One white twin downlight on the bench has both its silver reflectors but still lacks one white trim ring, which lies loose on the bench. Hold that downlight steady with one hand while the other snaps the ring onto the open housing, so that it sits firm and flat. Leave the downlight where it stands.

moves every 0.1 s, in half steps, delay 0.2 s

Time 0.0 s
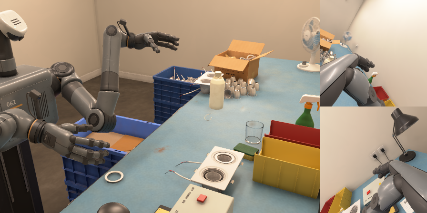C524 R453606436581531550549510414096t517487622i529606624m506607625r482607621e337645411 L505573561575529440435513425096t517513622i529394623m506393625r482393621e440634520

hold
R500494500 L500494500
R500480500e500482500 L500480500e500480500
R500464500e500464500 L500464500e500464500
R498452500e502454498 L498452502e502454500
R498452502e504456498 L498452502e504454502
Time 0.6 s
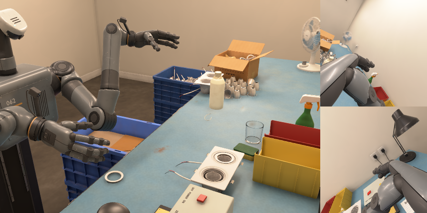C524 R453603436581531550549510414096t517487622i529606624m506607625r482607621e337644411 L505570561575529440435513425096t517513622i529394623m506393625r482393621e441632520

R500454500e502456498 L500454500e502454500
R502462500e498460500 L500462498e498462500
R500478500e492472504 L500478500e492476498
hold
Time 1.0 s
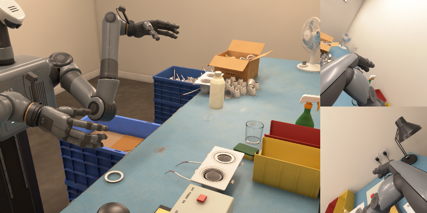C524 R453593436581531550549510414096t517487622i529606624m506607625r482607621e338634410 L505559561575529440435513425096t517513622i529394623m506393625r482393621e442622520

hold
hold
hold
hold
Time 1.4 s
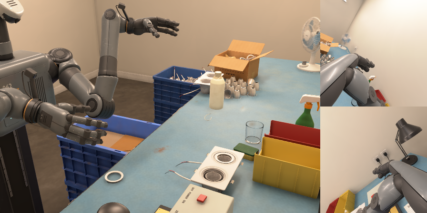C524 R453591437581531550549510414096t517487622i529606624m506607625r482607621e337631411 L505558561575529440435513425096t517513622i529394623m506393625r482393621e440619520

hold
R500498500 Lr501508501
Lr503537497
Lr505562472
Lr504553453
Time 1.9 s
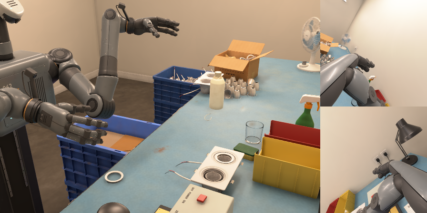C524 R453591437581531550549510414096t517487622i529606624m506607625r482607621e337630411 L505558561575529440435513425096t517513622i529394623m506393625r482395621e441619520

Lr501526453
hold
Lr500500491
Lr500499497
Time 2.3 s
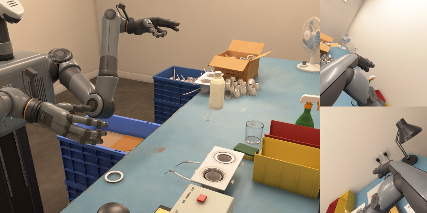C524 R453591436581531550549510414096t517487622i529606624m506607625r482607621e337630411 L505558561575529440435513425096t517513622i529394623m506393625r487460577e441619520

L500504494504502500500e500512508
L500512484514504502500t500489503i500505502m500506501r500500498e500532522
L500524472524504504500t500498501i500502501m500502500r500500499e497552536
L499532462530506503500t500491502i500504501m500505500r500500499e495566550
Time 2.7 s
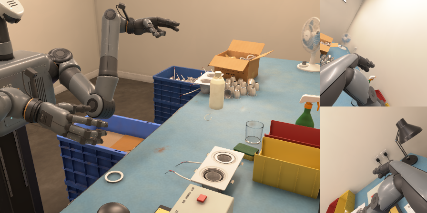C524 R453591436581531550549510414096t517487622i529606624m506607625r482607621e337630411 L505558561574530440434514426096t517513622i529394623m506393625r487460567e441619521

L499540458534510503500t500502499i500501500m500501499e493570562
L499544454536512505500e491566568
L497548454536512505500t500504499m500499500r500500501e489560572
L495552454534514507500e487556576
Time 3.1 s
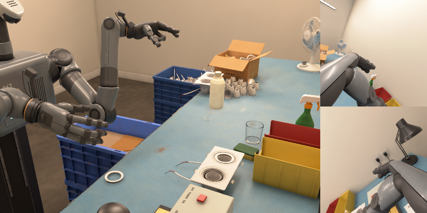C524 R453591436581531550549510414096t517487622i529606623m506607625r482607621e337630411 L504565553571544444431527433089t517505624i528401626m506398625r487460566e439633531

L493558452534516507500e485550582
L489562452534516507500e483544584
L487566454532516509500e483536584
L485568454530518511500e479528564
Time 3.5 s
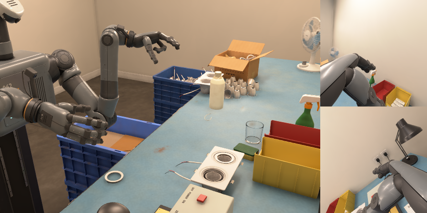C524 R453591436581531550549510414096t517487622i529606624m506607625r482607621e337630411 L503577543563561452423539449093t517509623i528402626m506397625r487460567e437645548

L481572454530520511500e469526541
L477576454530520511500e464526529
L473580456530520511500
L469582461528522514500
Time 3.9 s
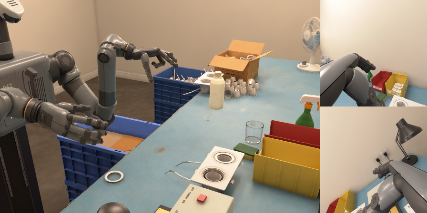C524 R453591437581531550549510414096t517487622i529606624m506607625r482607621e337630411 L499595533551577462414543472093t517509623i528402626m506397625r487460567e429654563

L465584463526522516500
L459586465526522516500
L455586467526524516500
L451586469524524518500
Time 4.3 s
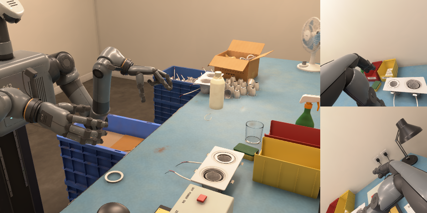C524 R453591437581531550549510414096t517487622i529606624m506607625r482607621e337630411 L492611525539587472408539492093t517509623i528402626m506397625r487460567e422658568

L447584471522522518500
L442584475520524518500e459510535
L438582477518524518500e459508537
L434578479518524518500e459506531
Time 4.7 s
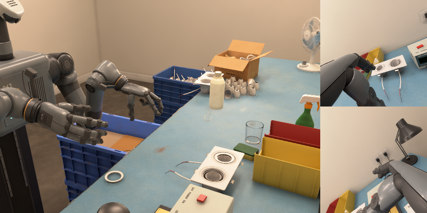C524 R453591436581531550549510414096t517487622i529606624m506607625r482607621e337630411 L481630519525595483405527515093t517509623i528402626m506397625r487460567e412661574

L434576481516522518500e456504529
L434578483514522518500
L440582483512518516500
L448588483508514512500
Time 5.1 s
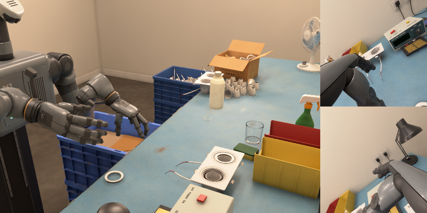C524 R453591437581531550549510414096t517487622i529606624m506607625r482607621e337630411 L466648514510599493407512534093t517509623i528402626m506397625r487460567e403663582

L458594481504508508500
L470600479502504506500
L478592482
L484572486
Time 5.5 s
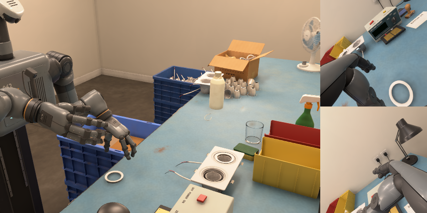C524 R453591437581531550549510414096t517487622i529606624m506607625r482607621e337630411 L454667511501600500410501544093t517509623i528402626m506397625r487460567e392662589

L490544492
hold
L500502498
hold
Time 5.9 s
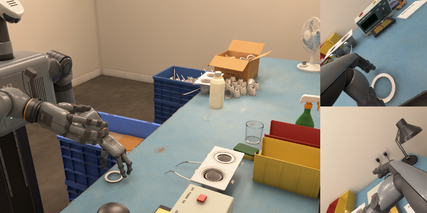C524 R453591436581531550549510414096t517487622i529606624m506607625r482607621e337630411 L450682507500600500411500545093t517509623i528402626m506397625r487460567e386661593

hold
hold
L500500502
L500504502
L498508502
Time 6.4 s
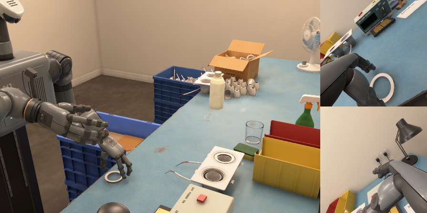C524 R453591436581531550549510414096t517487622i529606624m506607625r482607621e337630411 L450683507500600500411500545093t517509623i528402626m506397625r487460567e386661593

L498510502
L498510502
L498510502
L498512502500502500500
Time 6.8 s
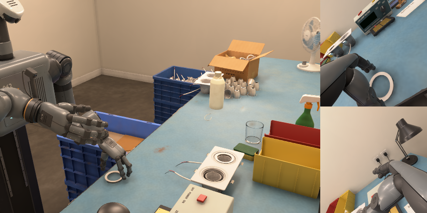C524 R453591436581531550549510414096t517487622i529606624m506607625r482607621e337630411 L450684508500600500411500545093t517509623i528402626m506397625r487460567e386661594

L498512502
L500510500
L500510500e504498506
L500510500
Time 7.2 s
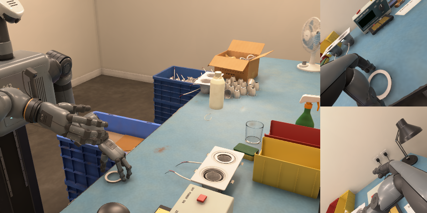C524 R453591437581531550549510414096t517487622i529606624m506607625r482607621e337630411 L450687508500600500411500546093t517509623i528402626m506397625r487460567e385660595

L500500500i501495499
Li501494498
hold
Li500499500
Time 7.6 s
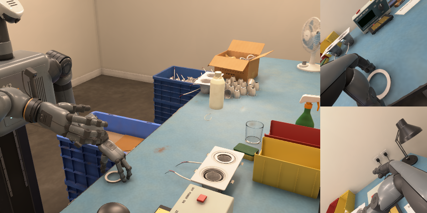C524 R453591437581531550549510414096t517487622i529606624m506607625r482607621e337630411 L450687508500600500411500546095t517509623i528399625m506397625r487460567e385660596

hold
hold
L500502500t500497501i500502500m500501500
L498504500502498500500t500491501i499507500m500507500
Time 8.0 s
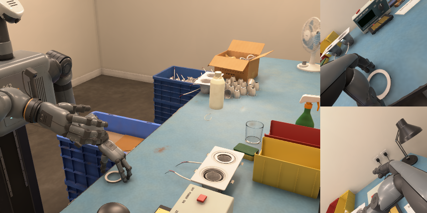C524 R453591437581531550549510414096t517487622i529606624m506607625r482607621e337630411 L450687508500600500411500546096t517509623i529397625m506397625r487460567e385660595

Lt500486500i499512500m500512500
Li499511500m500513500
L500504502t500491500i499511500m500513501
Lt500488500i499511500m500512500
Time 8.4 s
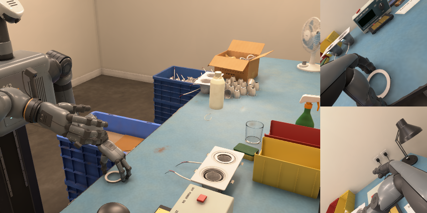C524 R453591436581531550549510414096t517487622i529606624m506607625r482607621e337630411 L450688508500600500411500545077t517498624i528408625m506404624r487460567e385660595

Lt500497500i500499500m500512500
Lt500498500m500512500
Lt500497500i500501500m500499500
Lt500492500i500504500m500501500r500500498
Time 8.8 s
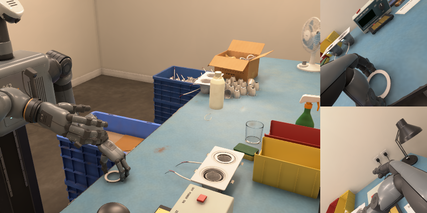C524 R453591436581531550549510414096t517487622i529606624m506607625r482607621e337630411 L450687508500600500411500545066t517495623i527411625m506414625r487460567e385660595

Lt500487500i500506500m500503499r500500497
Lt501487500m500505500r500500497
Li500506500r500500497
L500504500500500500500r500500497
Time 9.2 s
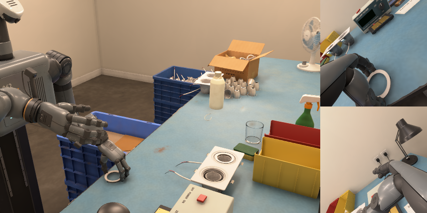C524 R453591437581531550549510414096t517487622i529606624m506607625r482607621e337630411 L449687508500600500411500545065t516494623i527412625m506414624r487459565e385660595

Lr500500497
hold
Rm500493500r500499500 Lr500500497
Rm500467495r502480501
Rm500445474r504449487
